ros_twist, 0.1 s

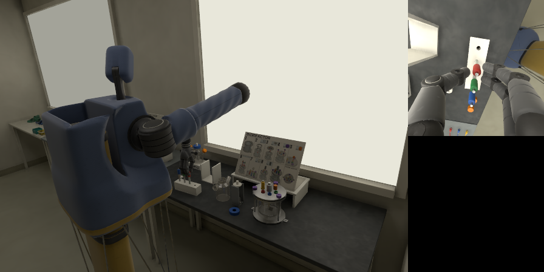R 528 176 156, 0 0 -100, -95 -32 0, 24, tips 0 -24 177, 15 23 178, -15 22 178. Base. Camera -448 -1109 954, 63 71 -33, 73 -68 -6

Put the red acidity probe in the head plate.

twist: {linear: {x: 0.000, y: 0.000, z: 0.000}, angular: {x: 0.00, y: 0.00, z: 0.00}}
gripper: {position: 0.014}
thumb: {thumb_x: 0.000, thumb_y: 0.000, thumb_z: 0.000}
index: {index_x: 0.000, index_y: 0.000, index_z: 0.000}
middle: {middle_x: 0.000, middle_y: 0.000, middle_z: 0.000}
cmd_vel: {linear: {x: 0.000, y: 0.000}, angular: {z: 0.00}}
